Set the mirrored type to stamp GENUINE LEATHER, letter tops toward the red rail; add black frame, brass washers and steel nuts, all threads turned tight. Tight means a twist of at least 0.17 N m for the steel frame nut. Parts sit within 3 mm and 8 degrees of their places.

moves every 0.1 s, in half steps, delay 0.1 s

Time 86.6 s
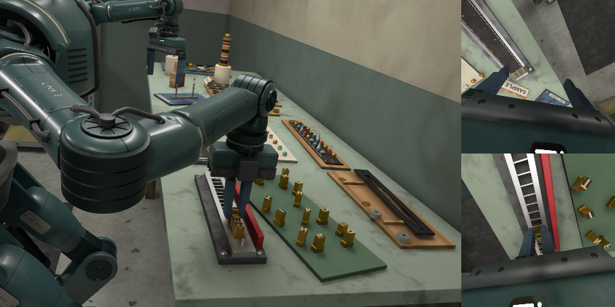C522 R516588409501600499598499521013e475542346 L458567570500600500416500555110e388530590

hold
hold
R500502500
R500506500500500500510
R500506500500500500509
hold
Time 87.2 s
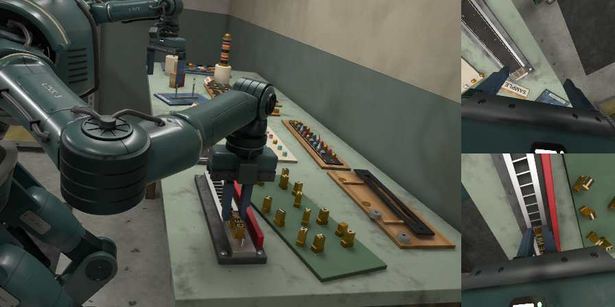C522 R516589409501600499598499521022e475542346 L458567570500600500416500555110e388530590

hold
R498498499
R500492500
R502484501500502500500
R507474503500510500500
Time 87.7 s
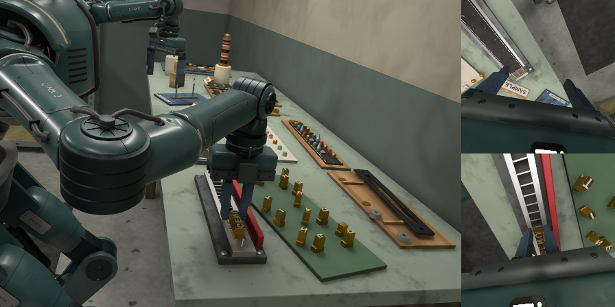C522 R516588409501600499598499521022e475542346 L458567570500600500416500555110e388530590

R517468507500522500500
R532472512500546500500
R547482516500568500500
R560494522500586500500
R568502524500598500500
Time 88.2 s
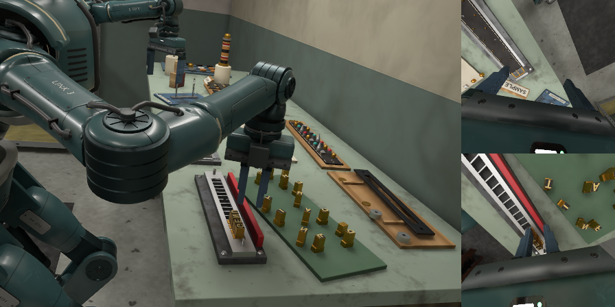C522 R526582412500600499596500472022e482541353 L458567570500600500416500555110e388530590

R566506524501594498500
R557506520501580498500
R540506514501556498500
R524506510501534498500
R511506504501516498500
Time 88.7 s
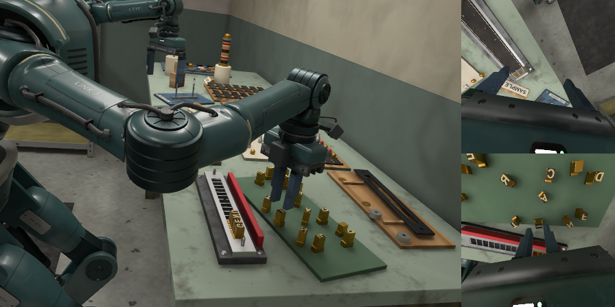C522 R538584417500600500561500421022e488543362 L458567570500600500416500555110e388530590

hold
hold
hold
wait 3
R499496504499492502500
R499492508499482502500
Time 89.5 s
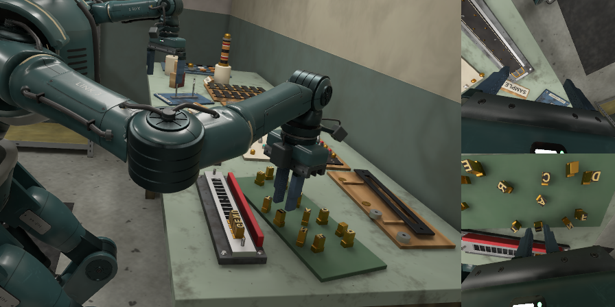C522 R539584417500600500560500420022e488543363 L458567570500600500416500555110e388530590

R498488521501460503500
R498490533503434503500
R497494546505410504500
R496498554507394505500
R497500557507388505500
